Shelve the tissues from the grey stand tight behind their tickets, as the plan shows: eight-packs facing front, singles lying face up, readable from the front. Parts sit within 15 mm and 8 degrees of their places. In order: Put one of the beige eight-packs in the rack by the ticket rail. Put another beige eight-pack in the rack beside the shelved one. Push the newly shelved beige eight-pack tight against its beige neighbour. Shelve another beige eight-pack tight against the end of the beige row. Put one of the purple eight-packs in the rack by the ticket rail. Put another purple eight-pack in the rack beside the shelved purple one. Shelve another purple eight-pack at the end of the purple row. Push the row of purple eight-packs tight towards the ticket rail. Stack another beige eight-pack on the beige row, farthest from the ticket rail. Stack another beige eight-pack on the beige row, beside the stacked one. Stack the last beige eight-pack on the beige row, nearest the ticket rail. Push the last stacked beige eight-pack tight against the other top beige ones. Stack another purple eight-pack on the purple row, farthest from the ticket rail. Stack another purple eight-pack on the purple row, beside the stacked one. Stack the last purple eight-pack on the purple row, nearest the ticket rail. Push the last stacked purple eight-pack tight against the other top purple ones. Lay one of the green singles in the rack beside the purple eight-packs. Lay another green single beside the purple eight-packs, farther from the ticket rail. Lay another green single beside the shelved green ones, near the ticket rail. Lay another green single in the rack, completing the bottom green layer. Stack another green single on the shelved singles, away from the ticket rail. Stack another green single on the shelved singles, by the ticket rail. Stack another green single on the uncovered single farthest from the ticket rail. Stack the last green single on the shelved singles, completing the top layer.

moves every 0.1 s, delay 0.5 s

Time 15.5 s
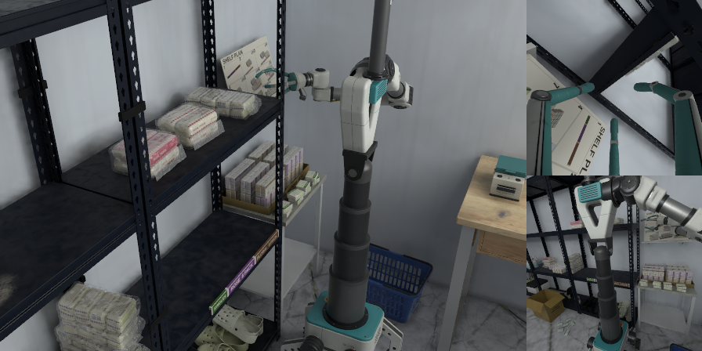C529 R497705820410492458515402486081t500453700i540523699m460523699e648724828

R511585522484519470500e503517476
R518589519488516466500e502513481
R525588517491514464500e500511485
R532585514493511463500e499508489
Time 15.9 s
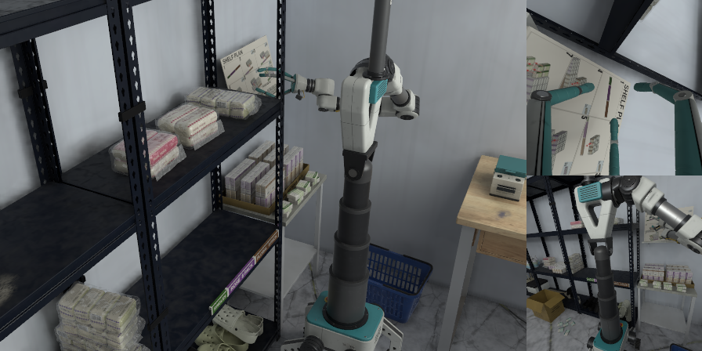C529 R495708840401484498515402514081t500453700i540523699m460523699e653732817

R538580511494509463500e498507491
R544575508495507464500e498506493
R548569503495505464500e497506494
R551563498494504465500e496506495
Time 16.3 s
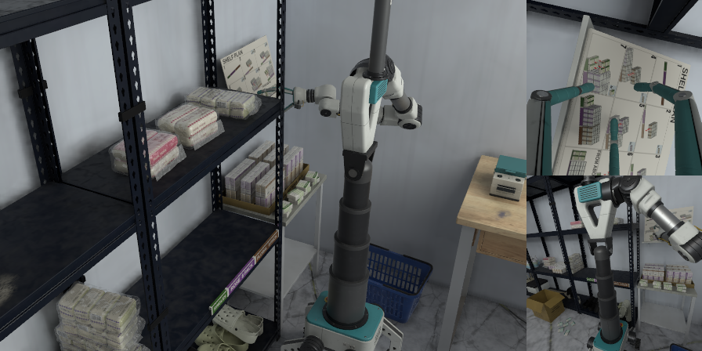C529 R497732849402510519496405531081t500453700i540523699m460523699e654738808

R552556494494502467500e496505496
R553550489493500468500e496505496
R552544486492499470500e496505496
R551537483492498472500e495505496
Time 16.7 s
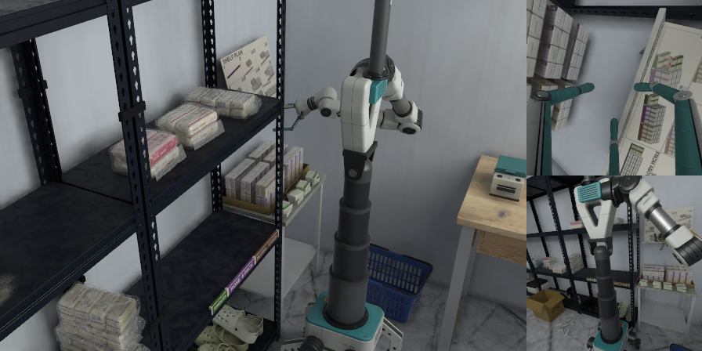C529 R510764855419551528462417542081t500453700i540523699m460523699e653741804

R549531482492497474500e495505497
R547525481492496475500e495505497
R544520481492496477500e495504498
R541515481492496479500e496504498
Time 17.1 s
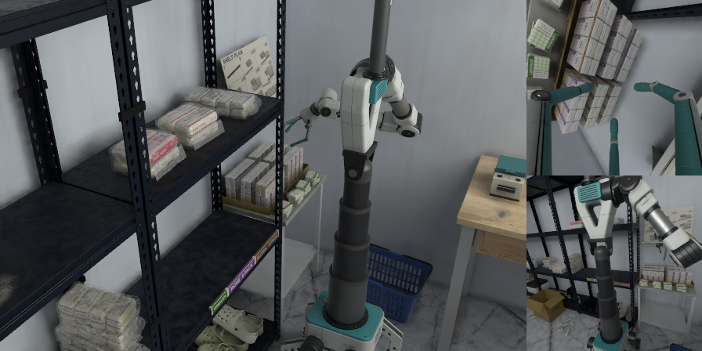C529 R527785854442578526438438548081t500453700i540523699m460523699e652744801

R537512482492496482500e497503498
R534509483493496484500e497503498
R530507485494496486500e497503498
R526505486494497488500e497502498
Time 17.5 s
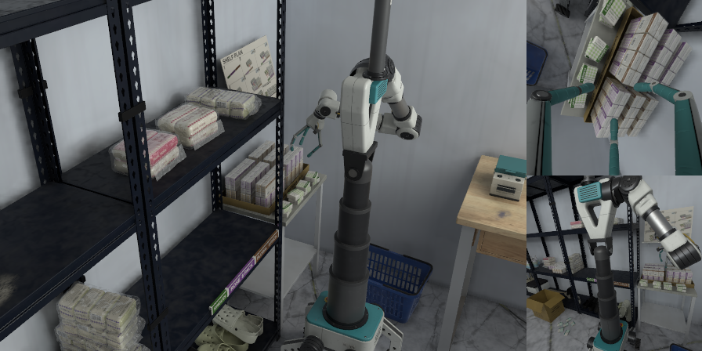C529 R545798849466593517422463550081t500453700i540523699m460523699e651745799

R521503488495497490500e498502499
R517501490496498492500e498501500
R512500492497498494500e499501500
R508499495
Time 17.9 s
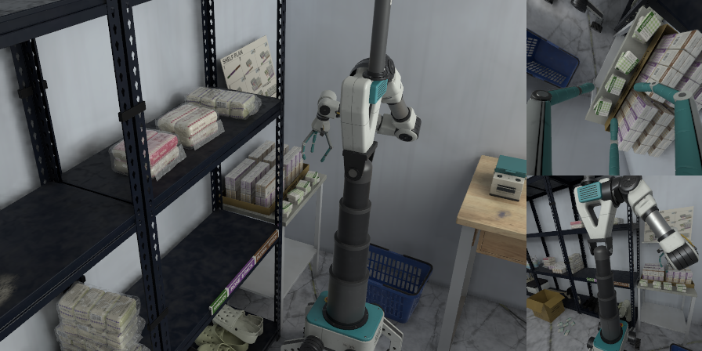C529 R558803843485599508414483549081t500453700i540523699m460523699e650747798

R504499497
hold
R501499499500500499500
hold
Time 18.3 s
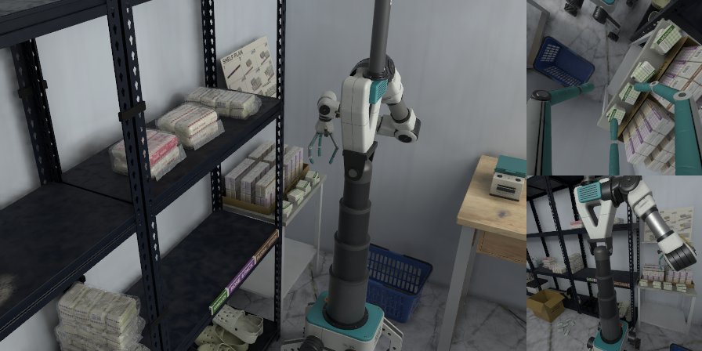C529 R565804839495600502412495547081t500453700i540523699m460523699e650747797

R500499499
hold
hold
hold
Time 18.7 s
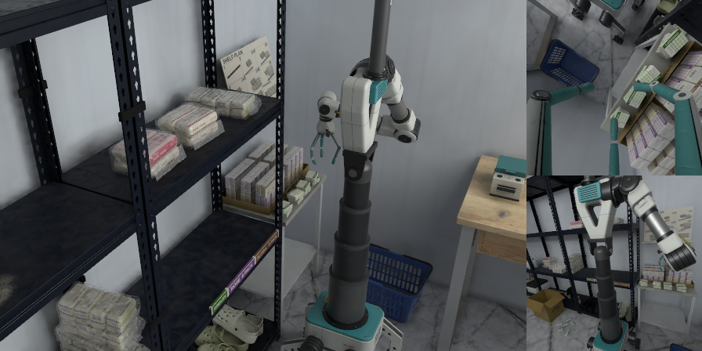C529 R568805837499600500411499546081t500453700i540523699m460523699e649748797

hold
R499499499
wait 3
R484502499t500498500i503502500m497502500e494495517
R468506499t500497500e481497526
R448510499
R434513499
R426515498
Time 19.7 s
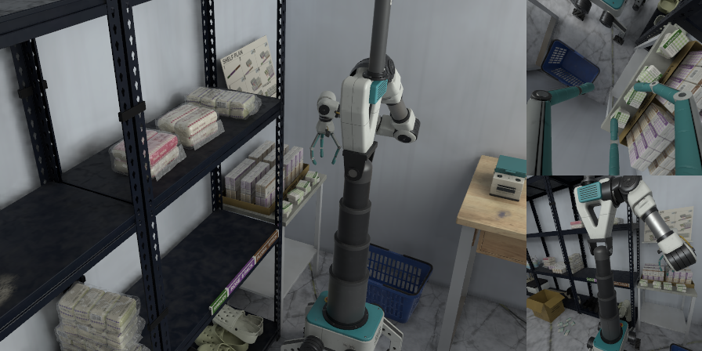C529 R568805837500600500411500546081t500453700i540523699m460523699e649748797

R422515497
R421515497
R421514497
R421514498
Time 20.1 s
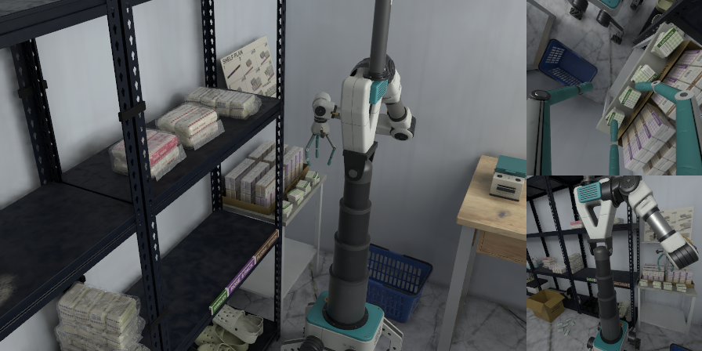C529 R561806837500600500411500546087t500450700i543525699m457525699e644747803

R424514497
R434512498
R447509498
R467505498
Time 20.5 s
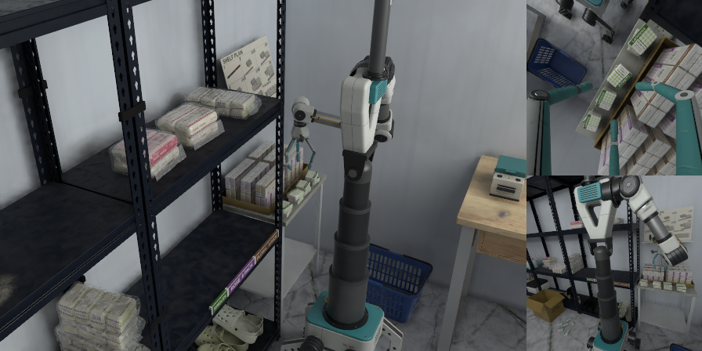C529 R540811837501600500411501546087t500450700i543525699m457525699e622753809

hold
R494500499
hold
hold
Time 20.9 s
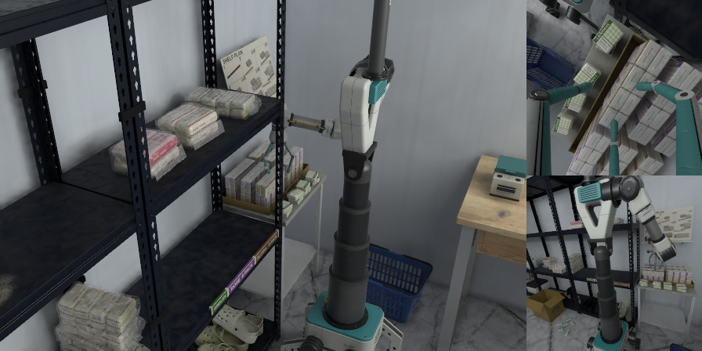C529 R513817837501600499411501546087t500450700i543525699m457525699e599754809

hold
R500507498
R500516498
R500523498
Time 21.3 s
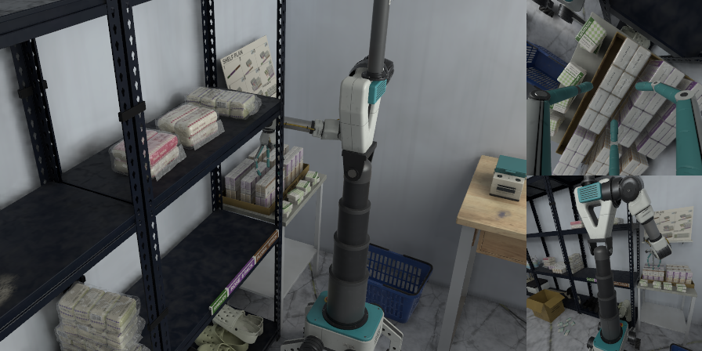C529 R505818837500600500411501546087t500450700i543525699m457525699e592754809

R500523498501500500500
R500517498
hold
hold
hold
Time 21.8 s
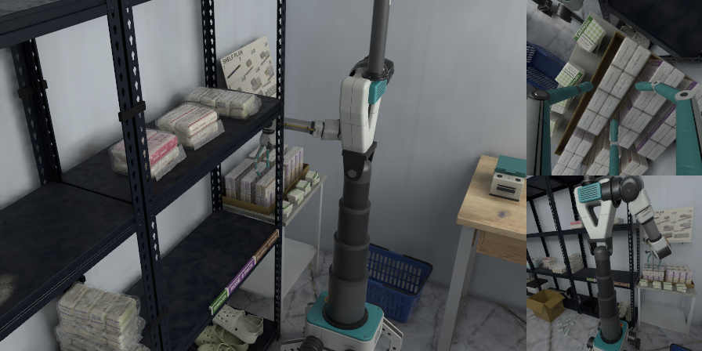C529 R505819837500600500411500546087t500450700i543525699m457525699e591754809

hold
hold
Rt500514500i490494500m510494500
hold
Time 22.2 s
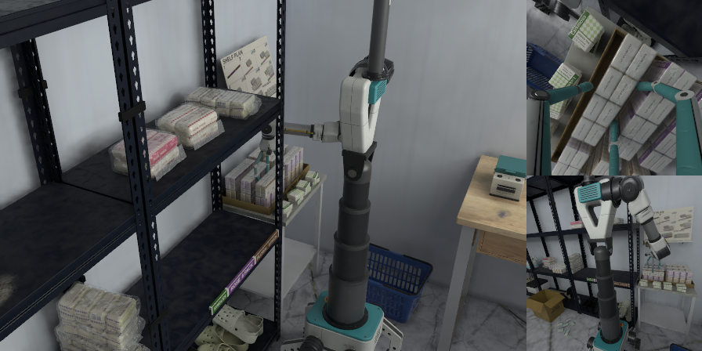C529 R504827837500600500411500546087t500450700i543525699m457525699e591754807

hold
Rt500510499i493495500m507495500
Rt500515498i490492500m510492500
Rt500520496i488489499m512489499
Rt500524495i487487498m513487498
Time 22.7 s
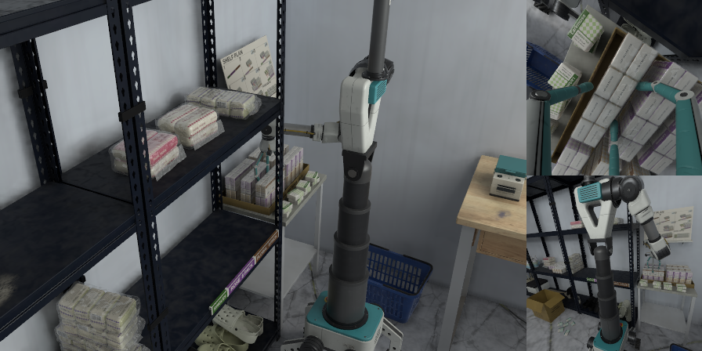C529 R504827837500600501411500546086t500451700i543525699m457525699e591755807

Rt500526494i486484496m514484496
Rt500526494i487481495m513481495
hold
hold
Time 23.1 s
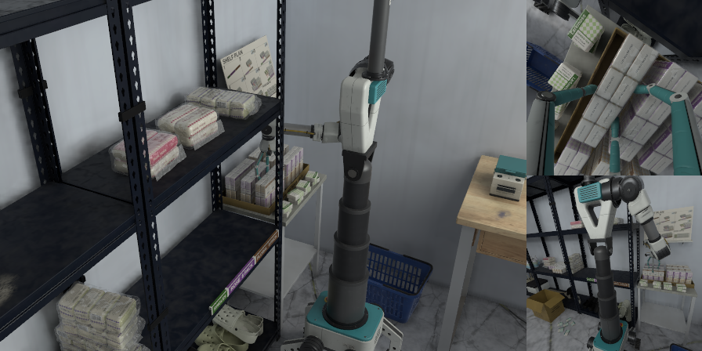C529 R504827837500600501411500546068t500460700i534522700m466522700e591755807

R500490499
R500482499
R500481499
hold
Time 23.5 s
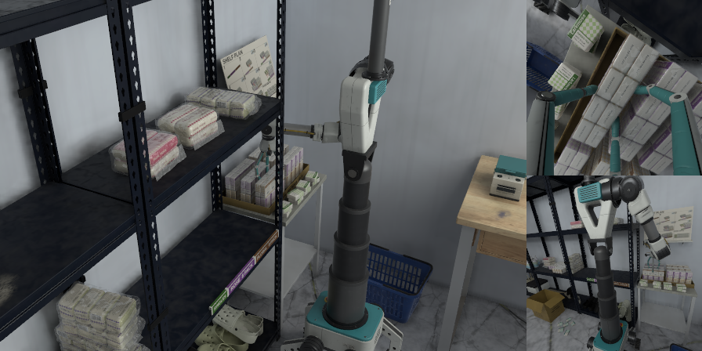C529 R504827837500600501411500546066t500461700i533522700m467522700e591755807

hold
hold
hold
hold
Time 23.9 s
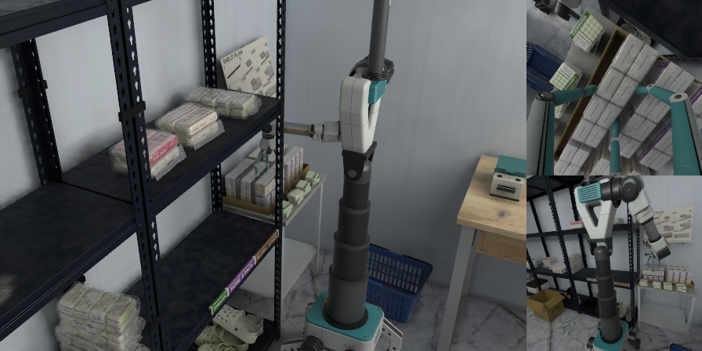C529 R504824837500600501411500546066t500461700i533522700m467522700e591754807

R517498490500493500500
R535498481500486500500
R557499471501477500500
R570498464501470499500
R578499460501464499500
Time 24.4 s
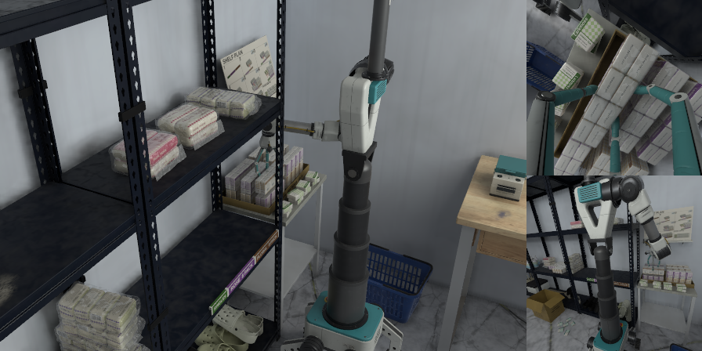C529 R504822837500600501411500546066t500461700i533522700m467522700e591754808

R580498458501460498500
R580499455501456498500
R578498451501454499500
R570499442500451499500
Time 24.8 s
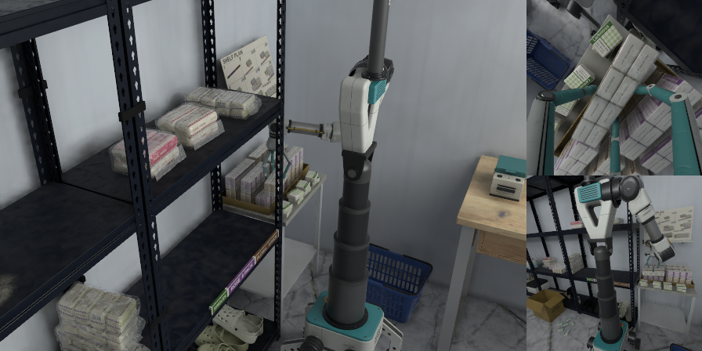C529 R515822832500600501405499532066t500461700i533522700m467522700e601755808

R560498434500449499500
R542498423500448499500
R523498416500447499500
R502499412499446499500e486515491
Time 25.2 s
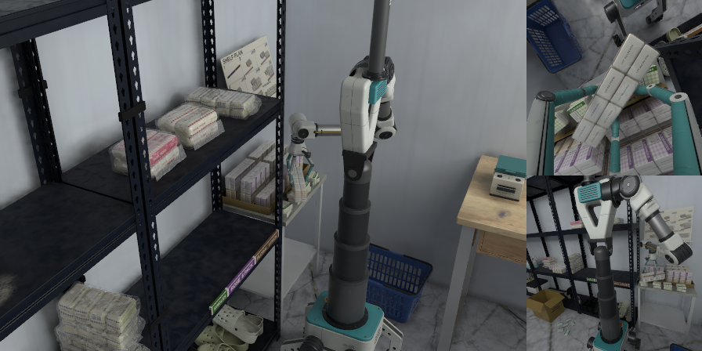C529 R540822819500600504401500489066t500461700i533522700m467522700e628750811

R485499413499445499500e468527485
R472498414499445499500
R464498417500445500500
R459499418500446500500
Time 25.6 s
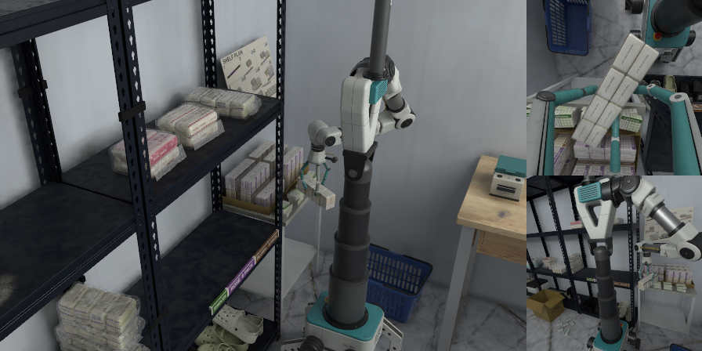C529 R557822799498600504421501438066t500461700i533522700m467522700e645739815

R455501422500447500500
R447504428499448500500
R439508438499449500500
R429514455500451500500
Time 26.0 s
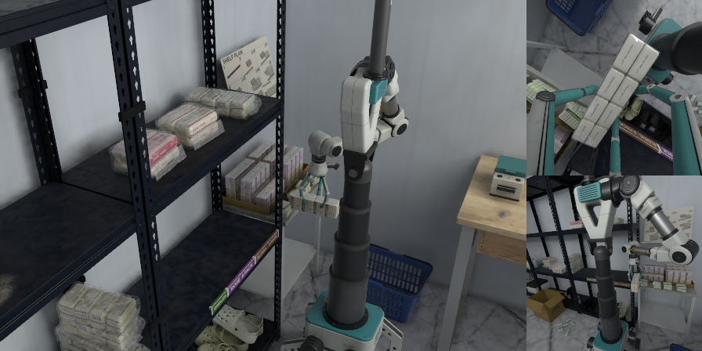C529 R553823772497600503469502405066t500461700i533522700m467522700e638746810

R423520473500454500500
R419524494500457500500
R420526511499460500500e432483506
R426526522499465501500
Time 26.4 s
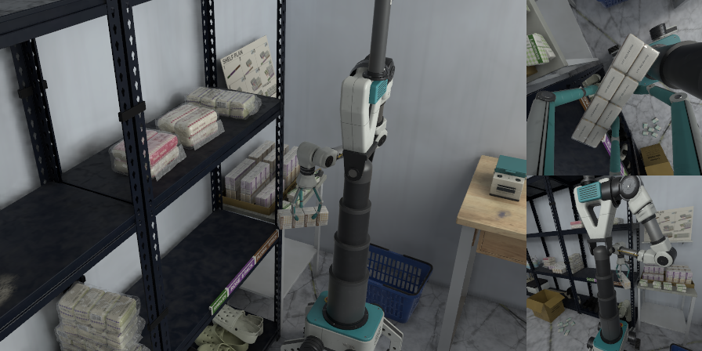C529 R540823751497600501519502402066t500461700i533522700m467522700e615757803

R437525526499471501500
R458524522499480501500
R477523516499488501500
R493523509
